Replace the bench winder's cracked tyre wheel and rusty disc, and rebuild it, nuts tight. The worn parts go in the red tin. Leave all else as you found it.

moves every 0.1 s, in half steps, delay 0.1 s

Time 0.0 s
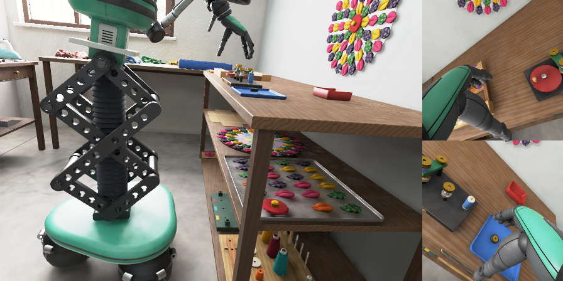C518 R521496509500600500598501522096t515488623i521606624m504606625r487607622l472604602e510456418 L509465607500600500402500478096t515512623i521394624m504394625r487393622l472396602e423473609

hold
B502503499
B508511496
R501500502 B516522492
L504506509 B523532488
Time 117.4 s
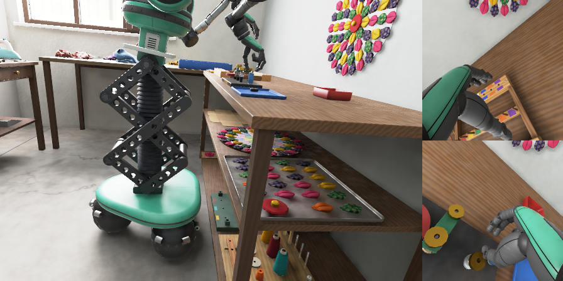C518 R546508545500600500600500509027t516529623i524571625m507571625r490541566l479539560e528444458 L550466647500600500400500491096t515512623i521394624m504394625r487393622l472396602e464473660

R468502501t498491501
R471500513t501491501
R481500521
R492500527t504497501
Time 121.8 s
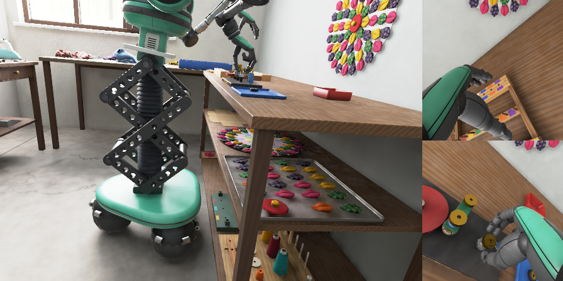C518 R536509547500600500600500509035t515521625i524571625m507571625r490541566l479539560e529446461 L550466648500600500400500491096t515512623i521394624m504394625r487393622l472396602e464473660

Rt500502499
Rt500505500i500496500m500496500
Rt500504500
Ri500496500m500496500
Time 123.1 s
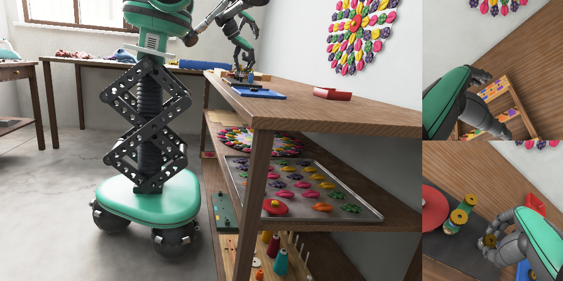C518 R535509547500600500600500509020t515529624i524564625m506564624r490541563l479539557e529446461 L550466647500600500400500491096t515512623i521394624m504394625r487393622l472396602e464473660

R500500500500588500500t501510498i499495499m500494499l500500498e518494588
R498500501498594501500t501509498m500495498r500500497l500500498e516456593
R498500501498594501500t501510498m500494498l500500498e510446587
R498500501501594502500t501509498m500495498r500501497l500501498e500448581
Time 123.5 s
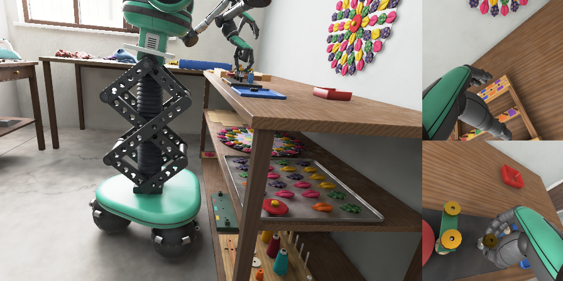C518 R536509547500600500588500453020t515529624i524564625m506564625r490541560l479540554e533443478 L550466647500600500400500491096t515512623i521394624m504394625r487393622l472396602e464473660

R497500499501576502500t501510498m500494498l500501498e496456556
R497500499500546500500t502508498i499496499m499495498r499501498e496472532
R496500500498526501500m499494498r499501498l500501499e497484519
R496500500501520502500t502509498e497486514
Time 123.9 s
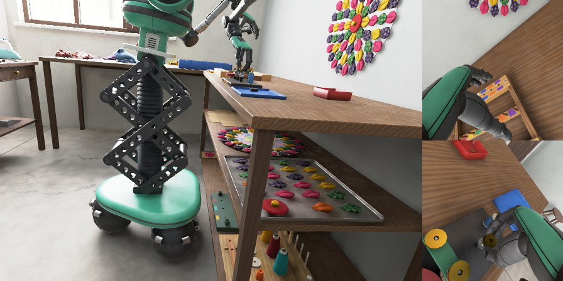C518 R536509547501600500551500414020t514529624i524564625m507565625r490541557l479541552e533434490 L550466647500600500400500491096t515512623i521394624m504394625r487393622l472396602e464473660

R497500499501520502500t502511497i499494498m500493497r500501499l500501499e496480515
R496500502501520502500t502512497m500492497e491462524
R489502505500516504500e470410552 Le500498500
R491500504501518502500e441368580
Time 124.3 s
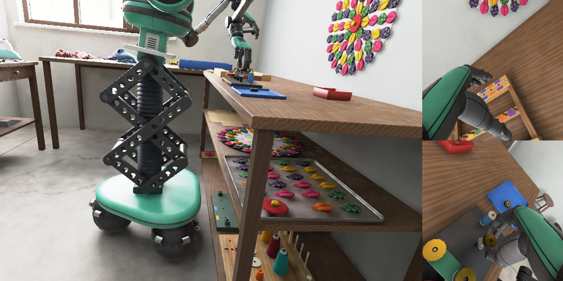C518 R536509547500600500536500407020t514529624i524564625m506565625r490542556l478542551e531428494 L550465647500600500400500491096t515512623i521394624m504394625r487393622l472396602e464473660

R496500502500522500500t501510497i498492498r500501500e448406562
R496500500501536502500t500505499i499496499m500496499e454444555
R496502500502556504500t501500500i500501500m500499500r500499500e441450571
R496500502501564502500t500499500m500501500r500499500e437460575
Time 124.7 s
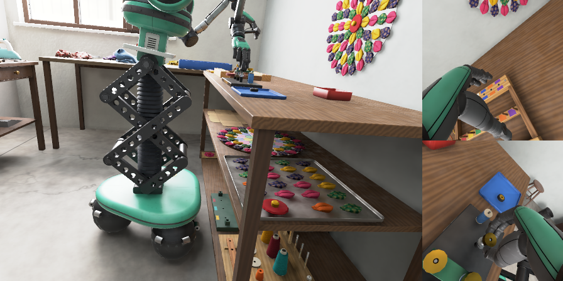C518 R536509546500600499517499401020t515530624i524565625m506565625r490543556l478542551e521408508 L550466647500600500400500491096t515512623i521394624m504394625r487393622l472396602e464473660

R497498503500542500500t501498500i500501500m500503500e463482545
Rt501498500i500501500m500504500
R499500498501502502500t500497500i500501500
Rt500498500
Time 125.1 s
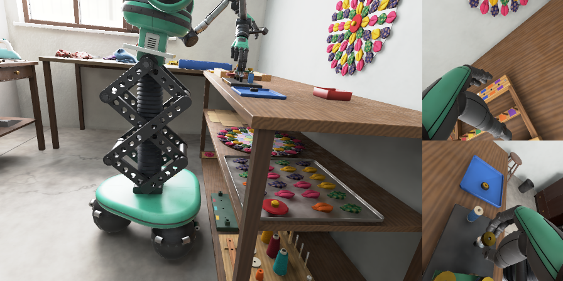C518 R536509547501600499486499401025t515528624i525569626m507567625r490542556l478542551e512403519 L550465648500600500400500491096t515512623i521394624m504394625r487393622l472396602e464473660

hold
Rt500499500i499500500r500499502l500499501
R501500497500472500500t500499500r500499506l501498505e507498486
R504498494500428500500r500500505l500499504e523498457
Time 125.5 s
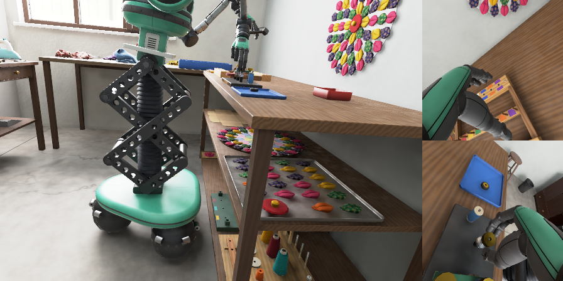C518 R536509547500600500486500401028t515526624i525569626m507569625r490542556l478541551e513403518 L550466647500600500400500491096t515512623i521394624m504394625r487393622l472396602e464473660

R503498497500400500500t500499500r500499503l500499503e539508433
R502498499502392499500m500501500r500500502l501498503e545518422
R500500500502390499500r500500502l501498503e547530412
R499498503501392497500r500500502e547542401
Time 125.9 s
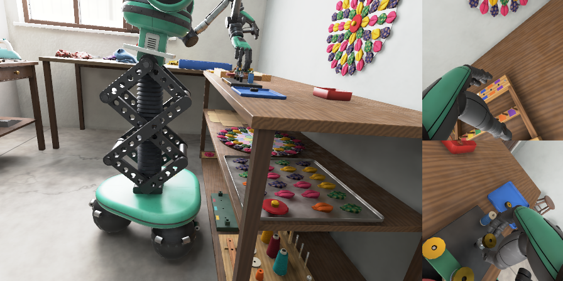C518 R536509546499600500550500413029t515525624i524569626m507569625r490541562l478539556e520405506 L550466647500600500400500491096t515512623i521394624m504394625r487393622l472396602e464473660

R496500502501392497500r500500502e542556390
R498500501501392497500i500499500m500499500r500499503l500501502e527550386
R497498499501420497500t500504501i500494500m500495500
R497498499501464497500
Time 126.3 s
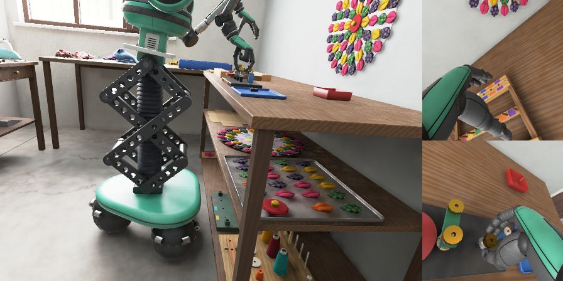C518 R536509547499600500597500477029t515525624i524569626m507570625r490541564l479538558e528414483 L550466647500600500400500491096t515512623i521394624m504394625r487393622l472396602e464473660

R498500501500492500500t500504500i500494500m500495500
Rt500505500i499500500m500500499
Rt502522493i498487496m499489496r500500498l500500499
Rt505540481i496478491m499479490r500500497l501500497
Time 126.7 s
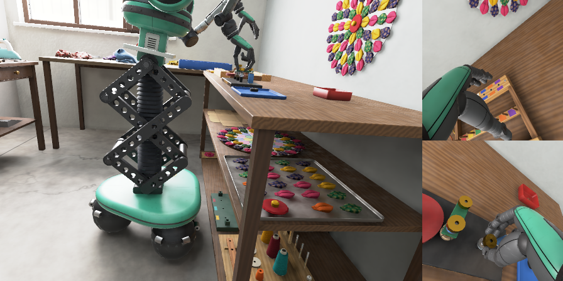C518 R536509547500600500600500493022t515528625i524565626m506567626r490540566l479539560e528414478 L550466647500600500400500491096t515512623i521394624m504394625r487393622l472396602e464473660

Rt507546472i496473488m499474487
Rt506542476i496475489m499477488r500500497l501501497
R502498499500510500500t506539479i497476490m500478490r500500497l501500497
R502498499500526500500t505537481i497478491m503481491
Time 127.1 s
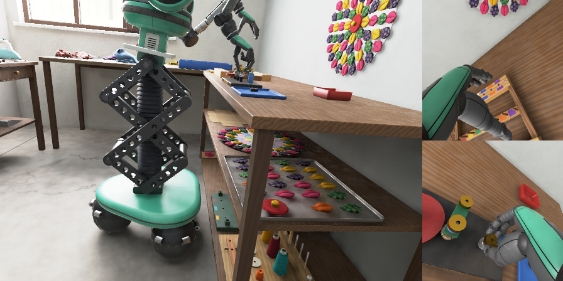C518 R535509547500600500600500493016t515533624i523563625m502564625r490540563l479539557e528415478 L550466647500600500400500491096t515512623i521394624m504394625r487393622l472396602e464473660

R503496501500536500500t504533484i495483493m502482492r500500497l500500498
R503496501500538500500t505528487i496485494m501485493l500500498e509520520
R502496499500528500500t506524490i497488495m501487494r500501497l500500498
Rt507521492i497491496m501488495l500501498
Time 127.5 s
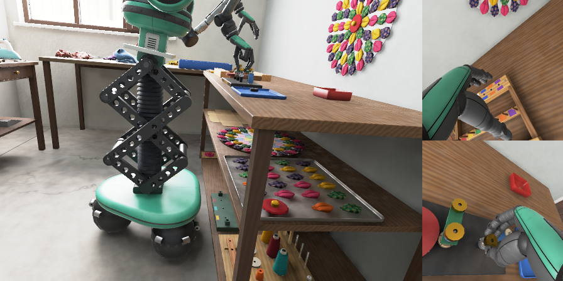C518 R536509547500600500596500471016t512532624i525561625m504565625r491540559l479539554e529418483 L550466648500600500400500491096t515512623i521394624m504394625r487393622l472396602e464473660

R501496497500504500500t507520493i497491497m501489496r499501498
Rt508521492m500487495r499501499
Rt508527490i497488496m500485494l500501499
R502496499500510500500t510540479i495480491m499477489r500502499e506514499
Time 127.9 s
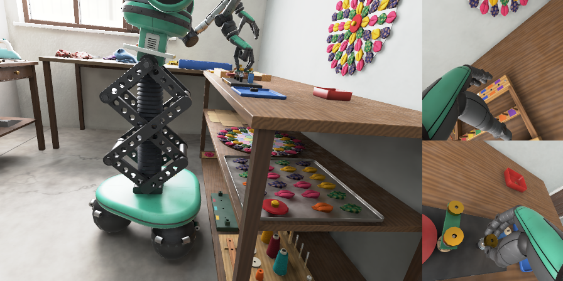C518 R536509547500600500594500465017t512531624i525561625m506566625r490541557l479540552e529419484 L550465647500600500400500491096t515512623i521394624m504394625r487393622l472396602e464473660

R504496498500524500500t511548470i495475488m499473486e510534502
R504496498500524500500l500501500
R501496497500514500500t511550468i497472487m503474486e503516503
Rt511550468i497473487
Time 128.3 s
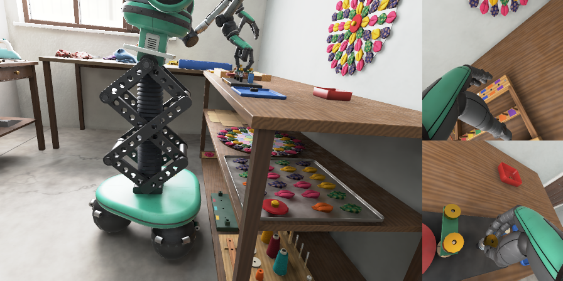C518 R536509547500600500589500454017t513531624i522561625m505564625r490543556l478541551e531423484 L550466648500600500400500491096t515512623i521394624m504394625r487393622l472396602e464473660

Rt510548471i497474488m500475487
Rt509543477i496478491m501478489
R501496497500510500500t504522492i497489496m501489495
R501496497500524500500t500501500i500499500m499499500
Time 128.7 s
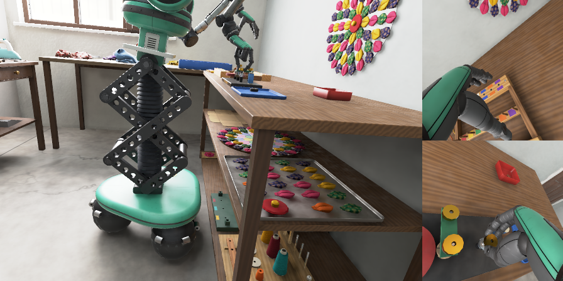C518 R536509547500600500588500453016t513531624i523561625m505564625r490543556l478542551e531424484 L550466647500600500400500491096t515512623i521394624m504394625r487393622l472396602e464473660

R500498496498534501500
R498498496501538502500
R499498498501528502500t504508499m502498499r500498510l501497508
R499500498500512500500t505515497i499494498m502496498r500498508l501497507
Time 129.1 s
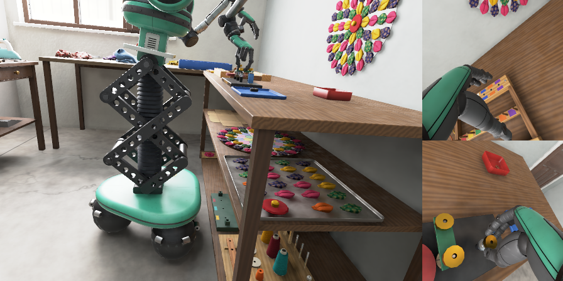C518 R537508547500600500575500434021t511528625i524562626m504565626r490543556l478542551e532427487 L550466647500600500400500491096t515512623i521394624m504394625r487393622l472396602e464473660

Rt505523494i498490497m501492497r500499504l501499503
Rt506526492i498488496m500491497r500500497l500500498
Rt506527491i498487495m500490496r500500497
R502498499500510500500t506525491r500500497l500500498
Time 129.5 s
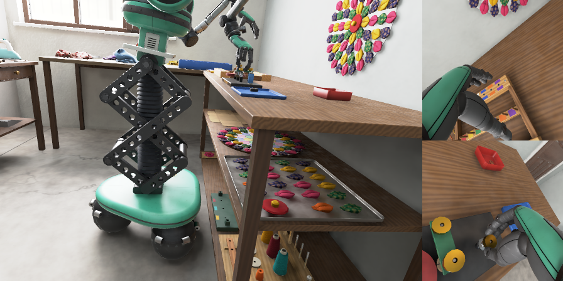C518 R536508547500600500572500430019t511530625i524563626m506565625r490541562l479540556e532428488 L550466647500600500400500491096t515512623i521394624m504394625r487393622l472396602e464473660

R501498497500524500500t506524492i498488496m499491496r500500497l501501498
R502498499500524500500t506521494i498490497m499493497l501501498
Rt508523493i497489497m499492497r500501497l500501498
R501498497500504500500l500501498
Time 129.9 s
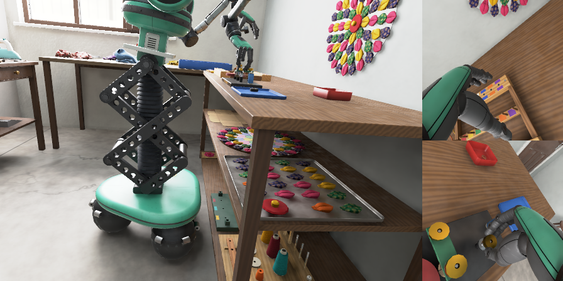C518 R536508547500600500563500422018t509530625i525562625m506565625r490541559l479540553e532429489 L550466647500600500400500491096t515512623i521394624m504394625r487393622l472396602e464473660

Rt510523493
Rt510521494i498491497m500493498r499501499l500501499
R501498497500510500500t511531488i497485494m500488495
R503500497500526500500t512539483i497481492m499484493e500500509
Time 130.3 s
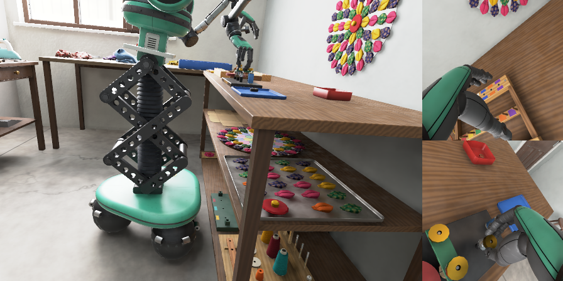C518 R536508547500600500562500421019t510529625i524562626m506565625r490542557l479541551e532430489 L550466647500600500400500491096t515512623i521394624m504394625r487393622l472396602e464473660

R503500497500526500500t512539482
Rt513540482m499484493r500501499
R500498496t513539482
Rt509537483i496484493
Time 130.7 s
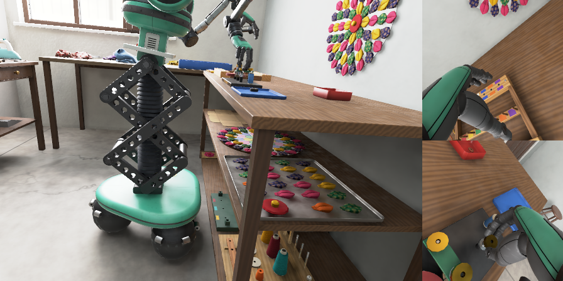C518 R537508547500600500550500414016t513531625i525559625m505565625r490542556l478542551e532430491 L550466648500600500400500491096t515512623i521394624m504394625r487393622l472396602e464473660

Rt506536484i496485494
R500498496498512501500
R500498496498526501500t505534485m500485494
R499498494500524500500i496486494
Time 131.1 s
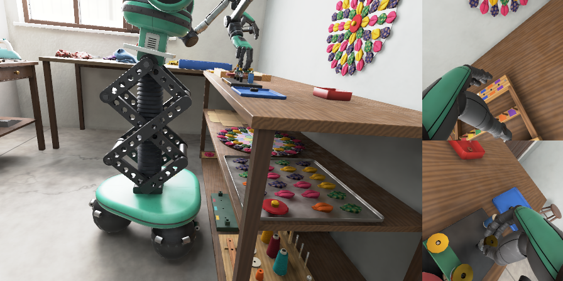C518 R537508547500600500547500412016t515531625i525559625m506565625r490543556l478542551e532430492 L550466648500600500400500491096t515512623i521394624m504394625r487393622l472396602e464473660

R499498494500512500500t506533486i496487495m499485494
Rt507532487i497488495m499486494
Rt507531487i498489495
Rt507529489i498490496m500487495
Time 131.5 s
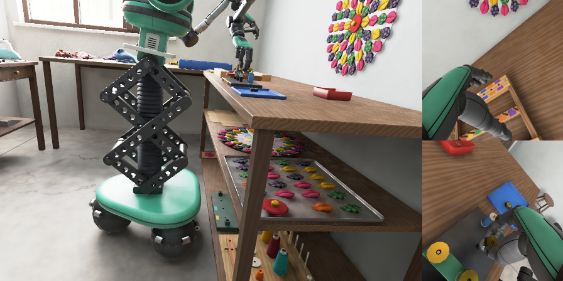C518 R537508547500600500538500407016t513530625i524558625m507565626r490543556l478542551e532432492 L550466648500600500400500491096t515512623i521394624m504394625r487393622l472396602e464473660

Rt503515496i498495498m499494498
Rt499500500i499500500m499500500
Rt500499500i500501500m499501500
Rt500500499i500502500m500502500
Rt501500499i500503500m500503500
Rt500499499i500504500m500504500
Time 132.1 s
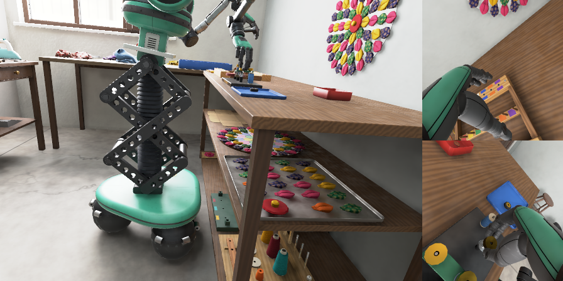C518 R537508546500600500537500407022t513526625i524560625m506566626r490543556l478542551e532432492 L550466647500600500400500491096t515512623i521394624m504394625r487393622l472396602e464473660

Rm500502500
Rm500499500
hold
hold
R496502502500456500500t501497500i500504500m500502500r500498502l500499502
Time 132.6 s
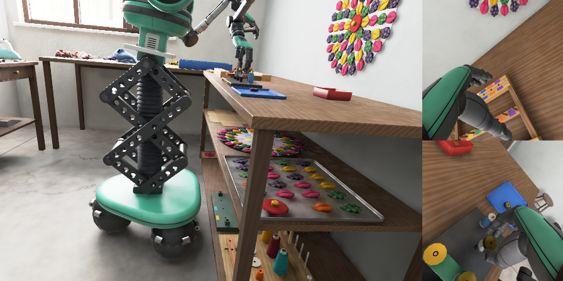C518 R537508546500600500537500407026t513525624i524564625m506568626r490543556l478542551e532432492 L550466647500600500400500491096t515512623i521394624m504394625r487393622l472396602e464473660

R492504501500412500500t501498500r500499504l501497503
R491502500502394499500t502499500i500504501r500497505l501498505e494462457
R496500500502394499500r500499506l500499503e491458445
R498498501499394498500t501501500r500500504l500500502
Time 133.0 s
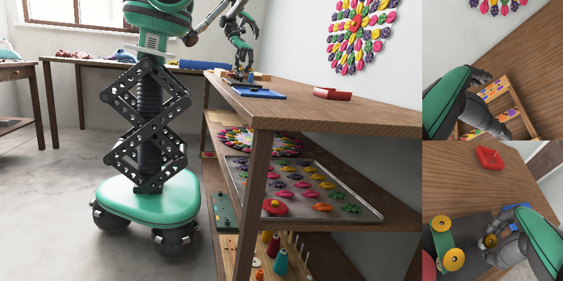C518 R536509547500600500579500439031t514523624i524568625m506570626r490541560l479539554e532427486 L550466647500600500400500491096t515512623i521394624m504394625r487393622l472396602e464473660

R498498501499402498500t501504500i500497500m500496500r500500505l500500504e486468428
R497498499500438500500t500505500i500494500m500494500
R499498498t500505500i500494500
Rt500504500i500498499m501499499
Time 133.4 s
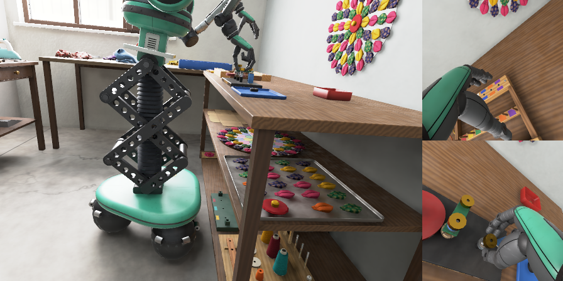C518 R535509547500600499600500501025t515526624i524566626m506567626r490540566l478539559e529420473 L550465647500600500400500491096t515512623i521394624m504394625r487393622l472396602e464473660

Rt500502500
R498500501500500500500t502520493i498488496m500489495r500500498l501500499
Rt505539482i497477492m499479491r500500497l501500497
Rt508550468i495470487m498472485
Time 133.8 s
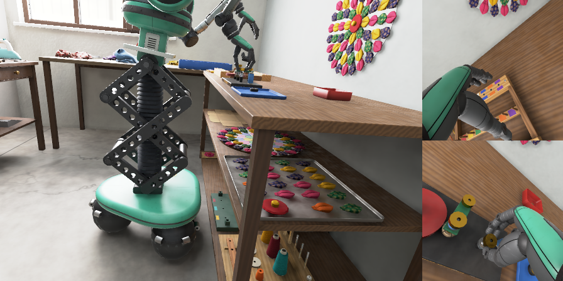C518 R536509547500600500600500502021t515529624i524565625m507566625r490540566l478539559e529420473 L550466647500600500400500491096t515512623i521394624m504394625r487393622l472396602e464473660

R500498500500502500500t508549469r500500497l501500497
R501498502500514500500m498473486r500500497l501500498
R501496502500528500500t509546472i493473488m498474487l500500498
R501496502500534500500t510542477i494476490m499476489r500500497l500500498
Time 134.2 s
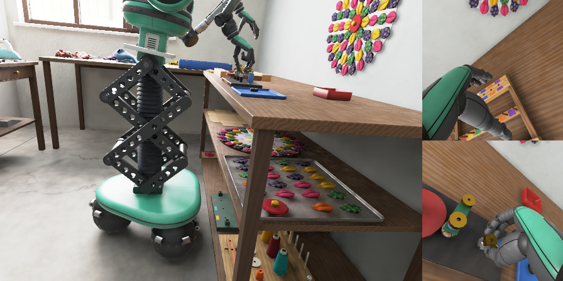C518 R536509547500600500600500498017t512531624i526562625m506564625r490540562l479539556e529421474 L550465647500600500400500491096t515512623i521394624m504394625r487393622l472396602e464473660

R501496502500534500500t510537482i494479492m499479491l500500498
R503496501500534500500t511531486i494486494m500482492r500501497l500501498
R503496497500532500500t505522491i495498499m503485494r500501497l500501498e502502521
R501498493500522500500t503515495i498500500m501486495
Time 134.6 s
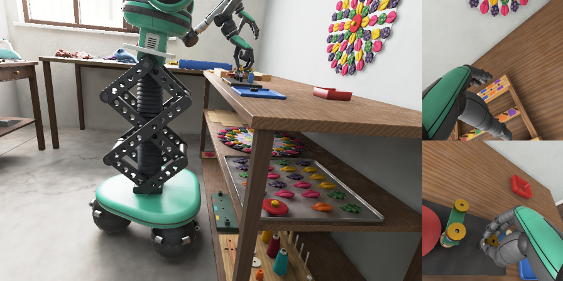C518 R536508548500600500596500473012t516533623i525555624m505567626r490540559l479540553e531423480 L550466648500600500400500491096t515512623i521394624m504394625r487393622l472396602e464473660

Rt503513496i498501500m500487495r500501498l500501499
Rt504512496l500501499
Rr499501499
R500498491498504501500t505521493i498497499m500479491r499502500
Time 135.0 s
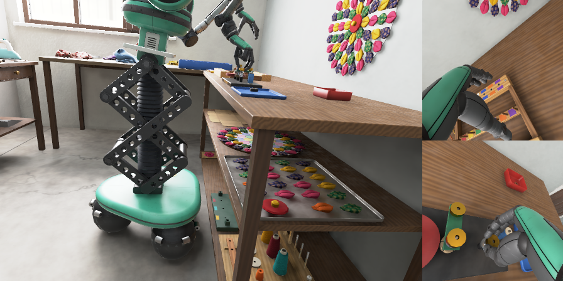C518 R536508548500600500594500465014t515533623i524556624m506568627r490541556l478541551e531423482 L550466648500600500400500491096t515512623i521394624m504394625r487393622l472396602e464473660

R500498491498516501500t507536481i497489495m499472485r500501501l500500501
R500498491500528500500t509546470i496482491m499466480r500501500
R500498489500522500500t509546470
Rt504542472i496481490m497468483l500500499
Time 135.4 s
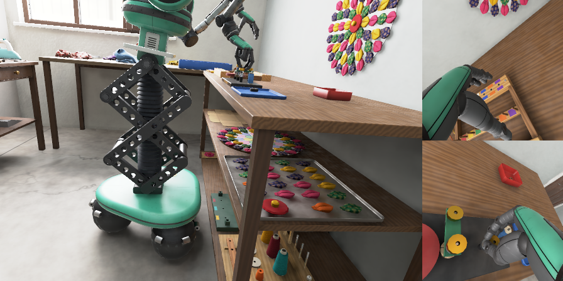C518 R537508549501600501589500454002t522542620i522551622m506566626r490543557l478541552e531425484 L550466648500600500400500491096t515512623i521394624m504394625r487393622l472396602e464473660

Rt501536476
Rt499525484m499474486
R485496496t498522486i496479490m498476487
R485490496t495513493i497485493m499483491r500499502l501500501
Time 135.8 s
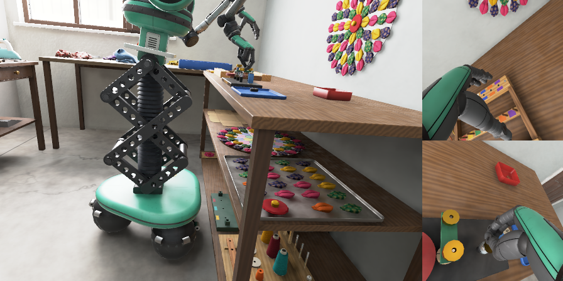C518 R538508548501600500588499452000t525552617i523556624m506560625r490543556l478541551e531425484 L550466647500600500400500491096t515512623i521394624m504394625r487393622l472396602e464473660

R487482495t492493503i499497499m499495497r500497504l501498506
R487476499t491478507i500506500m499503499r500498508l501498505
R488474503t492481507i500502500m499501500r500499507l501498507
R496482502t495481505i500508501m499507501
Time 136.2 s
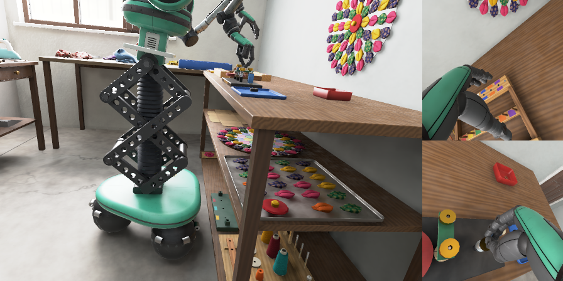C518 R536505547500600500588500452003t518541621i524559625m507560624r490540562l478539556e531424483 L550465647500600500400500491096t515512623i521394624m504394625r487393622l472396602e464473660

R502490499t498487502i500509501m499509501r500500502l500500502
R502496499r500500501l500500501
Rt500495500m500504500r500500501
hold
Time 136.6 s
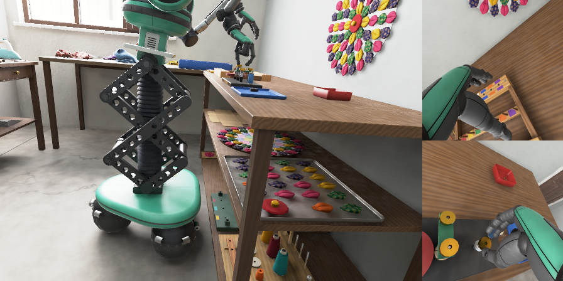C518 R536503547500600500588500452029t515525625i524569626m506569625r490540565l479539559e531423482 L550466647500600500400500491096t515512623i521394624m504394625r487393622l472396602e464473660

hold
R498504496500508500500
R499512494500516500500
R500518496500520500500e503510516
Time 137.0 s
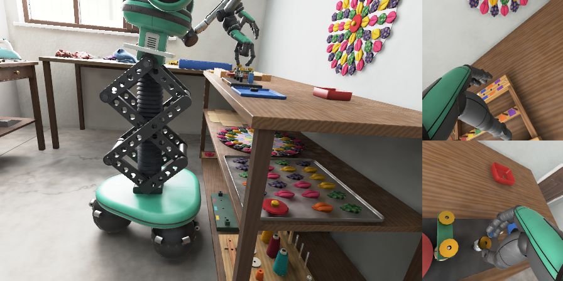C518 R536504547500600500586500448030t515525624i524569626m506569625r490540566l479539560e531423483 L550465647500600500400500491096t515512623i521394624m504394625r487393622l472396602e464473660

R499520498500518500500
R500520500500510500500
R500518500
R500510500
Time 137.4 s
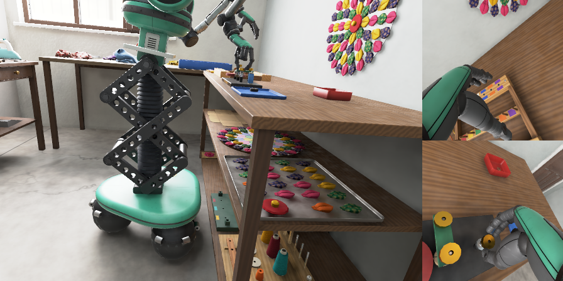C518 R536508546500600500580500440030t515525624i524569626m506569625r490540566l479539560e531426486 L550466647500600500400500491096t515512623i521394624m504394625r487393622l472396602e464473660

hold
hold
Rt500505500i500494500m500495500
hold
Ri500494500m500495500
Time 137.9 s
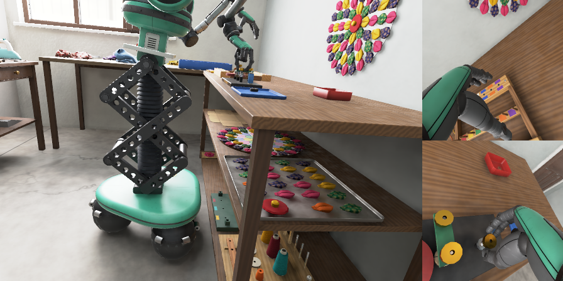C518 R536509546500600500580500440025t515527624i524567626m506567625r490540566l479539560e532426486 L550466647500600500400500491096t515512623i521394624m504394625r487393622l472396602e464473660

Rt501500500i500498500
Rt502520493i498489496m500491496r500500499l500501499
Rt505540481i497479491m499482490r500500497l501500497
Rt507550470i496472487m499476486
Rt508549470r500500497l501501497
R499498498500508500500t508549470i495472487m500476488r500500497l501501497
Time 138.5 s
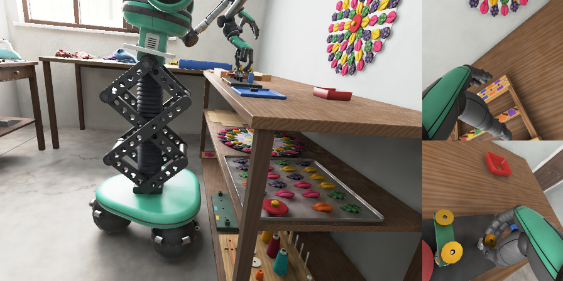C518 R536509547500600500580500440017t514531623i524563625m505562624r490540564l479539557e532426486 L550466647500600500400500491096t515512623i521394624m504394625r487393622l472396602e464473660

R501496497500522500500t509547472m502478489
R501496497501532502500t508543476i496474489m503480490r500500497l500500498
R502496499500536500500t508539480i495479491m500482491l500500498
R503496503500536500500t507533485i494485494m497485493r500501497l500500498
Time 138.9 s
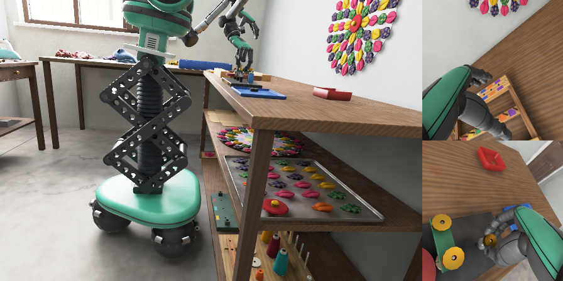C518 R536509546500600500571500430016t513531623i527560625m509563625r490540561l479540554e532428488 L550465647500600500400500491096t515512623i521394624m504394625r487393622l472396602e464473660

R505496502500534500500t507526490i492490496m495488495l500501498e500506515
R502494499500526500500t510519494i496492497m500491497r500501498
R499494498500514500500t513517495i497493497m500492497r500501498l500501499
Rt513516496i498492498l500501499
